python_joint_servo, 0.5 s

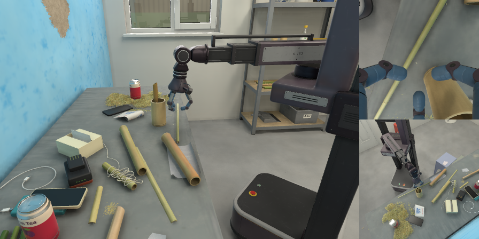R joints -47 81 81 1 -83 7, 480 461 887, 7 9 -99, 76 63 11, 38, tips 0 -27 133, 24 14 133, -23 13 132. Torso joints 652. Camera -164 1210 1295, 58 -70 -42, -77 -64 0
arm.servo_j([-0.815, 0.081, 0.081, 0.015, -1.455, 0.119])
arm.gripper.move(0.038)
arm.move_thumb(0.000, -0.027, 0.133)
arm.move_index(0.024, 0.014, 0.133)
arm.move_middle(-0.023, 0.013, 0.132)
torso.move(0.652)

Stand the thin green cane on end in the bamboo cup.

arm.servo_j([-0.829, 0.082, 0.082, -0.012, -1.445, 0.122])
torso.move(0.651)
